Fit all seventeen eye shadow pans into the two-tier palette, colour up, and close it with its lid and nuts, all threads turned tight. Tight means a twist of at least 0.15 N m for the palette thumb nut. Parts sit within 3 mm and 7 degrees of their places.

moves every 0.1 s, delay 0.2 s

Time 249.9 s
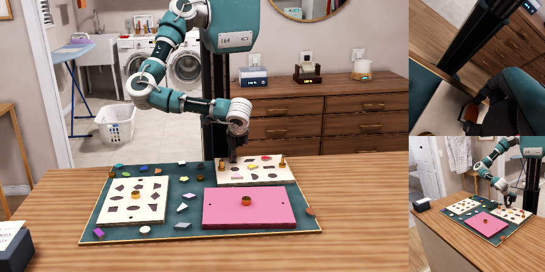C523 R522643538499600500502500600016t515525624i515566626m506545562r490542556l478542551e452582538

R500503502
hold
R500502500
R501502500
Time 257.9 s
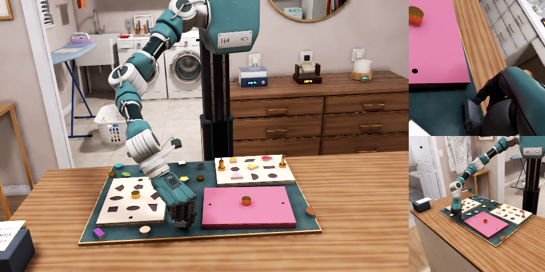C523 R482644451499600500577501436013t515527624i515565626m507544567r490540560l479539554e440575539

R534491550500496500500m500500497r500501498l500501498
R536496552500495500500
R537500553500495500500e485494513
R537501552501496500500m500501499r500501499l500501499
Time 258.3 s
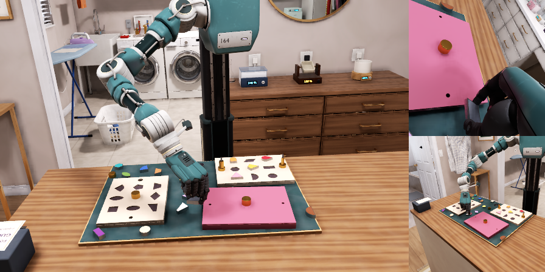C523 R492638468499600499580501440013t515527624i515565626m507544564r490541557l478540552e430571546

R536501552501496500500
R536500553501496500500
R536500553500496499500r500502499
R536500553500496499500
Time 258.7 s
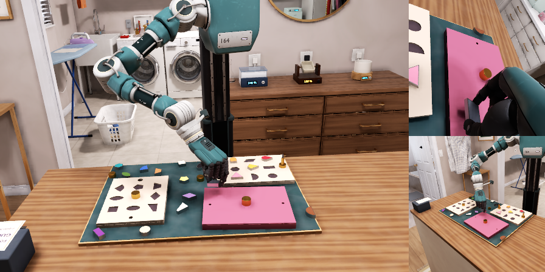C523 R507638490498600500584501445014t515527624i515565626m507545563r490542556l478541551e425571551

R535501553500495500500
R536501552500495500500
R536501552501496500500
R535501551501496500500
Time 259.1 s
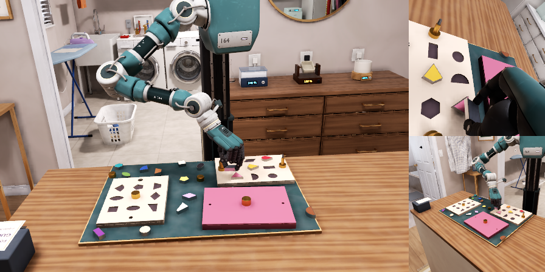C523 R521638513499600499587501451014t515527624i515565626m507545563r490543556l478542551e426576556

R532503547500496500500
R528506540500497500500
R519512526501498500500
R509516512
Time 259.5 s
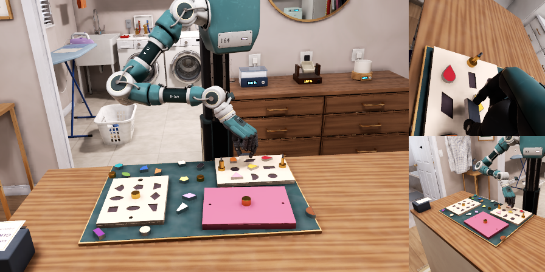C523 R534638533499600500590500456014t515527624i515565626m507545563r490543556l478542551e431585560

R503513504
hold
hold
hold
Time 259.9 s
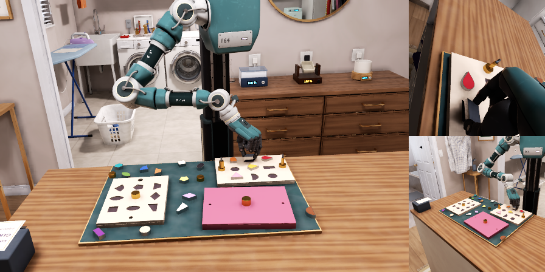C523 R538643539499600500590501457014t515527624i515565626m507545563r490543556l478542551e435590563

hold
hold
R501501499
R501501499499500500500
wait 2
R500504501500502500500
R500508501500504500500
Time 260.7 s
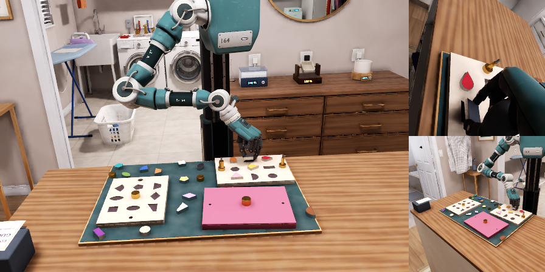C523 R538643538499600500590500457014t515527624i515565626m507545563r490543556l478542551e435590563

R501507501
R502504501499502500500
R501502501
R500502501500500500500
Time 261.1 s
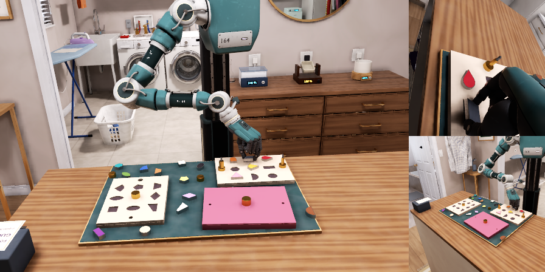C523 R538645539500600500589500454014t515527624i515565626m507545563r490543556l478542551e435592565

hold
R500501499
R501501499
hold
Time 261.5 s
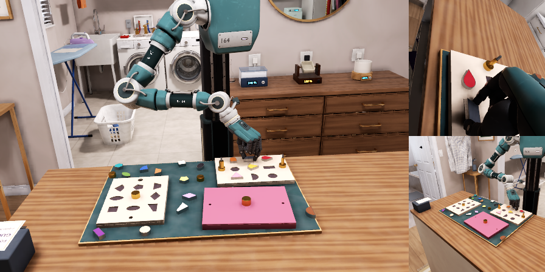C523 R538645539500600499589500454014t515527624i515565626m507545563r490543556l478542551e435592565

hold
R501502501
hold
R501501501
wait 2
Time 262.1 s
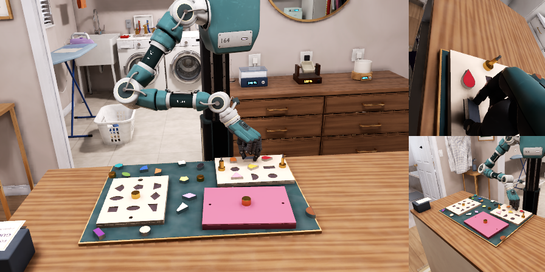C523 R538645538500600499589500454014t515527624i515565626m507545563r490543556l478542551e435592565

Rt500506499i501493498
Rt500502500i500497500
Rt500499500i500501500
Rt500499500i500502500
Rt500498500i500502500
Rt500498500i500502500
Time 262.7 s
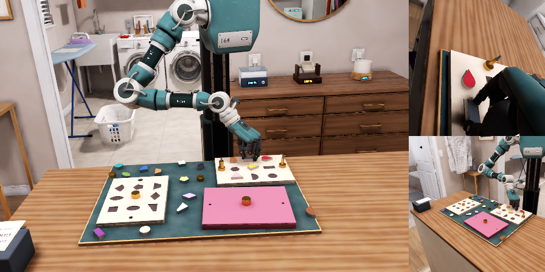C523 R538645539500600499589500454015t515525625i515566626m507545563r490543556l478542551e435592565

Rt500495500i500506500m500500502r500499501l500499501
Rt500490500i500511500m500499505r500499502
Rt500489500i500512500m500500506r500498506l500499504
Rm500500506r500499504l501499504
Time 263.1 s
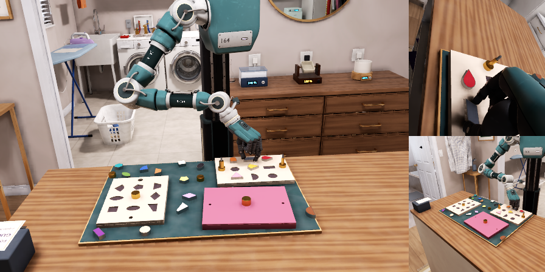C523 R538645539500600499589500454018t515524625i515568626m507545563r490543556l478542551e435592565

Rm500500506r500497504l501499506
Rr500499505
Rm500499503l501499504
Rl500500502
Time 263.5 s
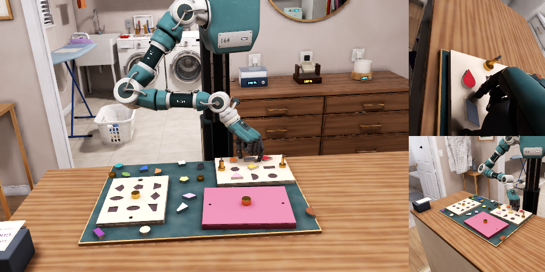C523 R538645539500600499589500454035t515513625i515581626m507544571r490541561l478540555e435592565

R501498500r500500502
R501486500
R499473498500502500500
R489465488500508500500
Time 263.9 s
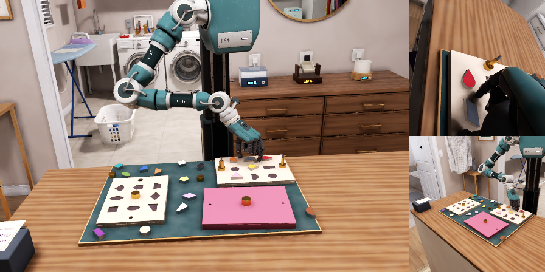C523 R538645539500600499589500454036t515512624i515581626m507543574r490540565l479539559e435592565

R477464475500516500500
R467475464500524500500
R461489457500529500500e482483501
R457498454500531500500e485485502
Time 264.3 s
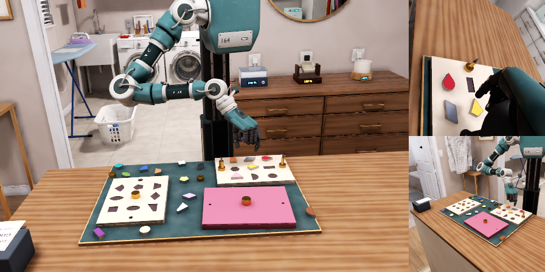C523 R533631533500600499583500444036t515512624i515581626m507543574r490540566l478539559e432588563

R457500453500531500500
R457502454500531501500
R458502454500531501500
R458501454500532501500
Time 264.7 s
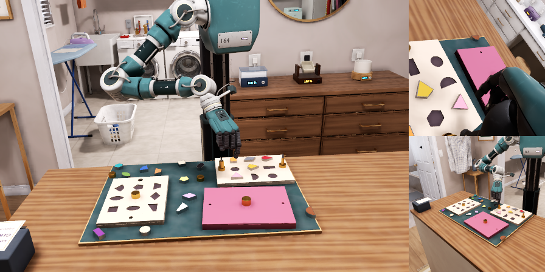C523 R516628514500600499551499414036t515512624i515581626m507543574r490540566l478539559e425582565

R458501454500532500500
R457501454500531500500
R457502454500531501500
R458502454499531501500e514504483
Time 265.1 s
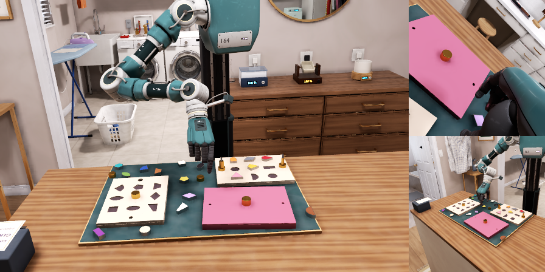C523 R499628494500600500508500400036t515512624i515581626m507543574r490540566l478539559e426583564

R458502454499531501500e517503479
R458501454500531501500e520503476
R458502455500531500500e524502473
R459504455500531500500e528500470
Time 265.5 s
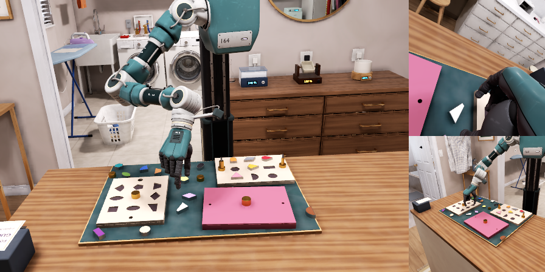C523 R481628473500600499464499407036t515512624i515581626m507543574r490540566l478539559e432585558

R461509457500530501500e531496467
R470520466500524501500
R480531478499516501500
R491532490499508501500
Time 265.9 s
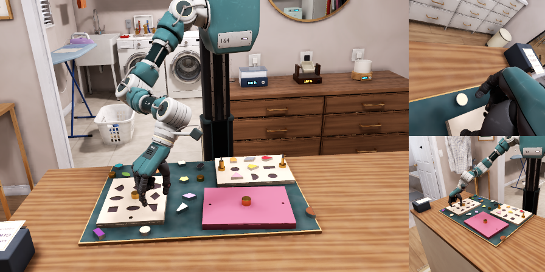C523 R465629456500600500431500428036t515512624i515581626m507543574r490540566l478539559e444585546

R498525498
R501514501
hold
R501501501
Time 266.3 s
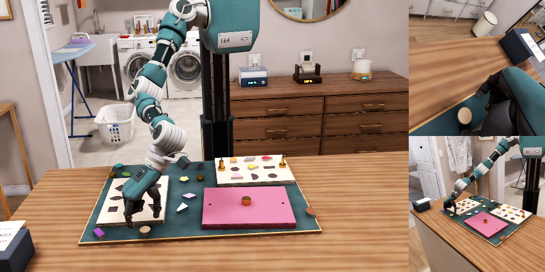C523 R458640447499600499417499444036t515512624i515581626m507543574r490540566l478539559e453586542

hold
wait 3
R500500502
hold
hold
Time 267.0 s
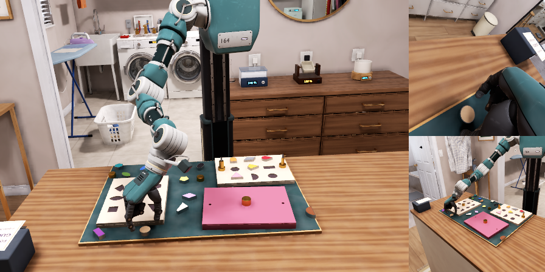C523 R458642447499600499417499444036t515512624i515581626m507543574r490540566l478539559e453587542

R501499501
hold
R501502501t500505500i500495500
R500507501
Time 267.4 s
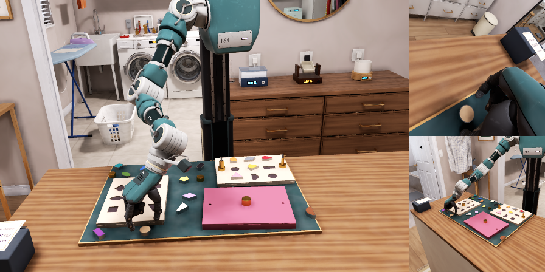C523 R458642447499600499417499444036t515512624i515581626m507543574r490540566l478539559e453587542

R500510501i500495500
R500511501t500504500i500494500
R501509501t500504500i500494500
R501506501t500504500i500493500
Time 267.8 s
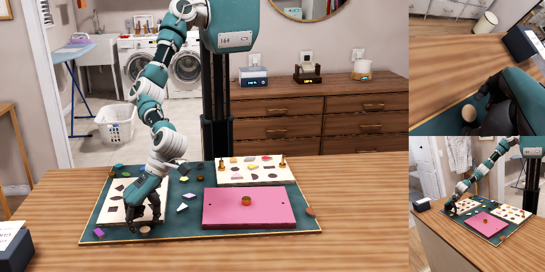C523 R457644447499600499417499444028t515516625i515576626m507543574r490540566l478539559e453587542

R501503501t500504500i500493500
Rt500504500i500493500
Rt500505500i500493500
Rt500505500i500493500
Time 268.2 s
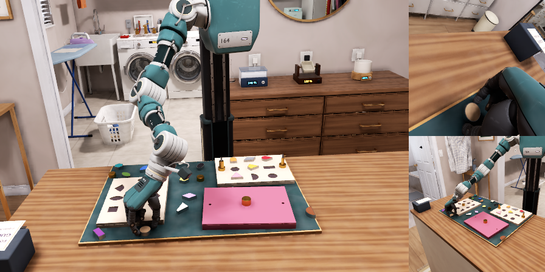C523 R457647447499600499417499444020t515521625i515568626m507543574r490540566l478539559e454588542

Rt500502500i500496499
Rt500506499i501493498m500500499r500501499
Rt501509498i502490497m500500497r500500497l501500497
hold
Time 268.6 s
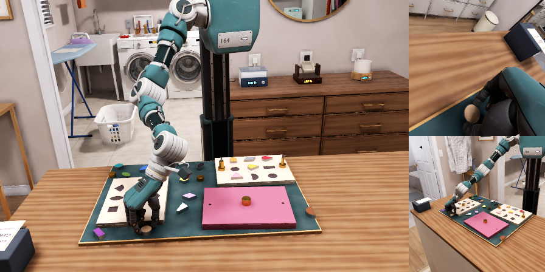C523 R457647447499600499417498444016t515523625i515564626m507543574r490540566l478539559e454588542

Rt501511498i502489497m500500497r500500497
Rm500500497r500500497l501500498
Rm500500497l500500498
R501499501m500500497r500500497l500500498
R502491502500499500500m500500497r499500497l500500498
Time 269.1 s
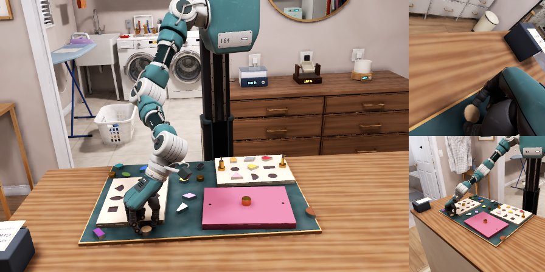C523 R457647447499600499417499444015t515523625i516563626m507544570r491540562l479539556e454588542

R504480503500498501500
R515476509500492501500m500500497r500501497l500501498
R532481520500484500500e480502516
R545490529500477500500e479505521
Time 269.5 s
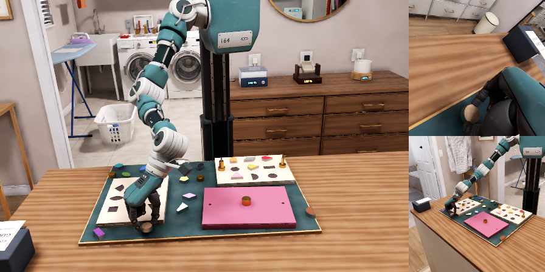C523 R458643447499600499418498443015t515524625i516563626m507544566r490540559l479539554e453587543

R551496532500474500500m500501498r499501499l500501499e482505520
R553499532500473500500
R552500532500473500500
R552500532500473500500r500502499l500501499
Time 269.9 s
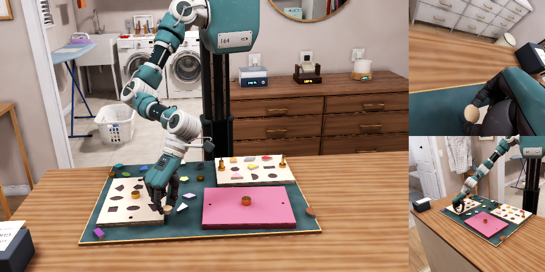C523 R474638458498600499438498421015t515524625i516563626m507544564r490541557l479541552e445589550

R552500532500473499500
R553500532501473499500e496500504
R553500532501473500500e499499501
R553499532500473500500e502500499
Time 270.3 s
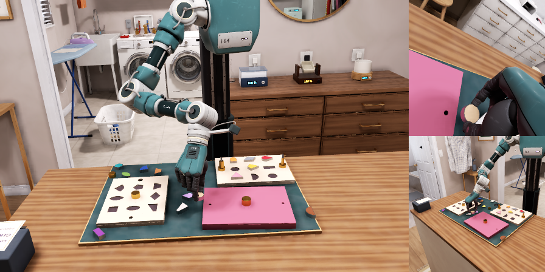C523 R496638472499600498473498404015t515524625i516563626m507545563r490543556l478542551e443592555

R553500532500473500500e505502499
R553501532500474499500e507503496
R553500532501474499500
R552500533501473500500
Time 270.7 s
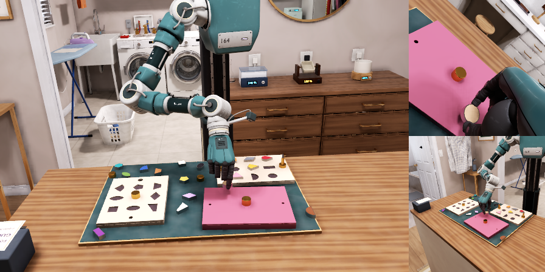C523 R517638486498600499512499401015t515524625i516563626m507545563r490543556l478542551e444592556

R552500532500473500500
R550502530500475499500
R544504527500478499500
R532508520500484500500t502511498
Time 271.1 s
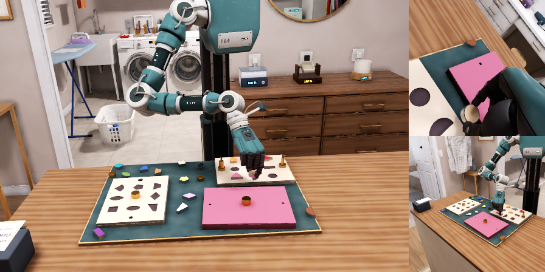C523 R538638500498600499549500413015t515524625i516563626m507545563r490543556l478542551e450594553

R518514512500491500500
R508513505500496499500
R502508502
hold
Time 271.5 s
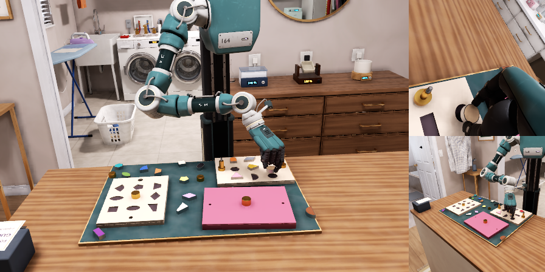C523 R552641509499600499568500427015t516524625i516563626m507545563r490543556l478542551e456596552

hold
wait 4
R501502500
hold
R501501501
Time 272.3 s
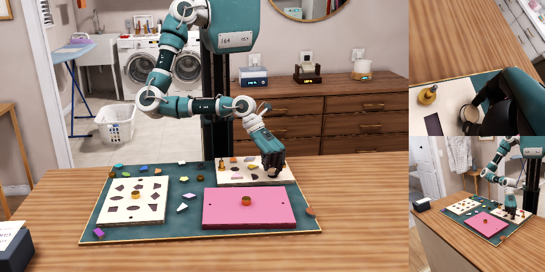C523 R552643509500600499569500428015t516524625i516563626m507545563r490543556l478542551e456597552

hold
hold
R501502499501500501500
R502502498
R503503499501500501500
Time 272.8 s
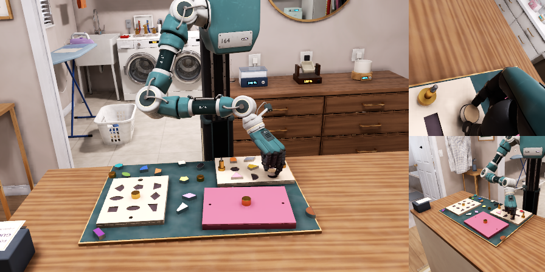C523 R552643509500600499569500428015t516524625i516563626m507545563r490543556l478542551e456597552

hold
R502502501
R501502501
hold
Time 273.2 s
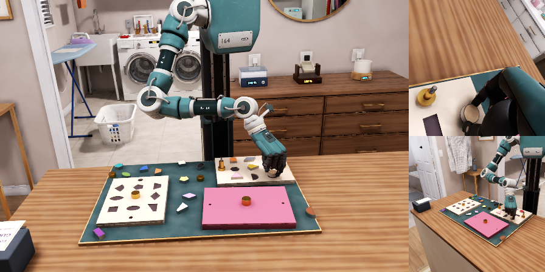C523 R553644509498600501569502428015t516524625i516563626m507545563r490543556l478542551e458597552

R500502502
R499501501
R499501500
R500501499
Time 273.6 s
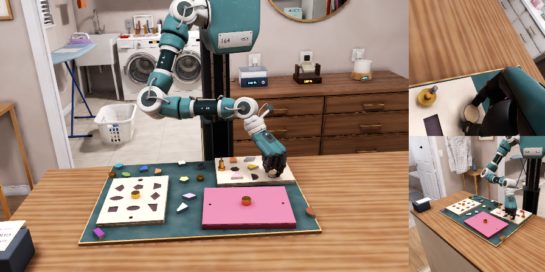C523 R553644509498600500569502428015t516524625i516563626m507545563r490543556l478542551e458597552

R502502499
R502502501
R501502502
hold
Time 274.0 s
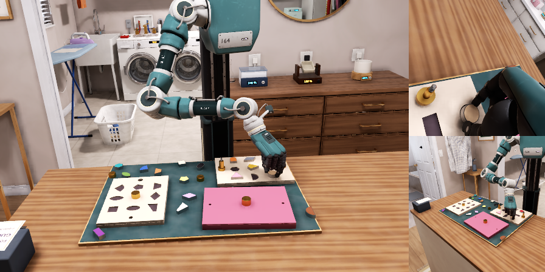C523 R553644508498600501569502428015t516524625i516563626m507545563r490543556l478542551e458597552

hold
hold
Rt500508498i500492498
Rt500503499i500497499
Rt500499500i500501500
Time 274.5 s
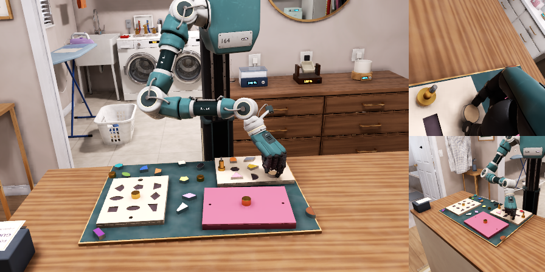C523 R553645509498600500569501428015t516524625i516563626m507545563r490543556l478542551e458597552

Rt500499500
Rt500498500i500502500
Rt500498500i500503500
Rt500495500i500508500m500500502r500499501l500499501
